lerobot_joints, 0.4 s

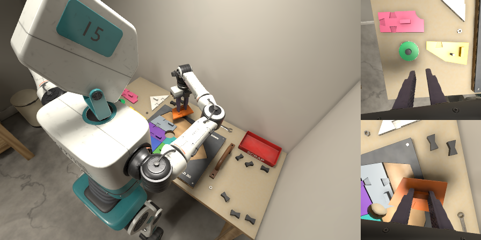R joints 87 7 -86 67 -94 92 -5, 528 -12 87, 0 0 -100, 90 -44 0, 33. L joints 105 79 -97 130 97 -94 -124, 330 320 137, 0 0 -100, 7 -100 0, 24. Torso joints 390. Base. Camera -118 -414 882, 55 34 -76, 58 -81 5
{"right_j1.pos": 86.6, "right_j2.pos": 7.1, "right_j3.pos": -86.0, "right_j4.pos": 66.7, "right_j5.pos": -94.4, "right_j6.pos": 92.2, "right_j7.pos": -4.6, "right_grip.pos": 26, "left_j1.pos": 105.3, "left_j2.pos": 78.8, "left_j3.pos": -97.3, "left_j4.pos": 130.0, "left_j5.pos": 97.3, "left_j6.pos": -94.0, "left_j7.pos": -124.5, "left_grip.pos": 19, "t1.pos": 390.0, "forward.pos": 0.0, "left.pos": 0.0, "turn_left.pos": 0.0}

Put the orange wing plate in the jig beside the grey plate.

{"right_j1.pos": 85.2, "right_j2.pos": 8.3, "right_j3.pos": -84.9, "right_j4.pos": 74.5, "right_j5.pos": -95.6, "right_j6.pos": 93.1, "right_j7.pos": 48.0, "right_grip.pos": 0, "left_j1.pos": 105.4, "left_j2.pos": 78.7, "left_j3.pos": -97.2, "left_j4.pos": 130.0, "left_j5.pos": 97.5, "left_j6.pos": -94.2, "left_j7.pos": -124.4, "left_grip.pos": 19, "t1.pos": 388.5, "forward.pos": 0.0, "left.pos": 0.0, "turn_left.pos": 0.0}
